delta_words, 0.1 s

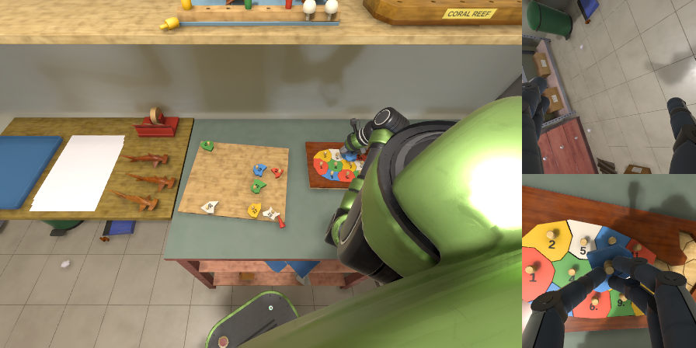R 356 708 588, 18 90 40, 95 -26 15, 3, tips 0 -11 145, 12 12 147, -12 5 146. L -529 817 -216, -43 80 43, 68 60 -42, 126, tips 0 75 145, 12 -74 147, -12 -74 147. Base. Head -32 56. Camera 819, 0 83 56, 100 0 0

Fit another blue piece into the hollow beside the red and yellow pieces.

R right 77 down 12 away 2 tipnear 15 cw 23 tipleft 12 close 3t500502499i500498499m500501500 L right 0 B500500500
